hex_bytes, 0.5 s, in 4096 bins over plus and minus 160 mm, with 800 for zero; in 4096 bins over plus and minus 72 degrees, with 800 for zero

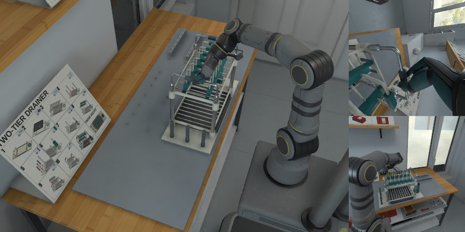R 73 845 938, -55 80 25, -34 6 -94, 4, tips 13 27 104, 13 50 105, 6 38 52. Base. Camera 1141, 0 74 67, 100 0 0

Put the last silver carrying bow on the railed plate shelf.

83180A83A800800800E7F7F378181C7F2882826800800800800800800
